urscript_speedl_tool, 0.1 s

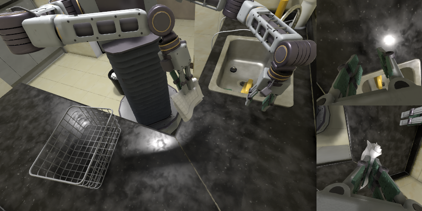R 38 422 400, 27 93 -25, 67 -37 -65, 8. L 324 559 409, -10 99 4, -90 -10 42, 50. Camera 1408, -11 78 61, 99 14 0

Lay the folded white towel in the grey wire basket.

speedl(in_tool([-0.209, -0.048, -0.101, -0.01, -0.15, 0.41]), a=5) # right
rq_move(246) # right
speedl(in_tool([0.000, 0.000, 0.000, 0.00, 0.00, 0.00]), a=5) # left
rq_move(141) # left
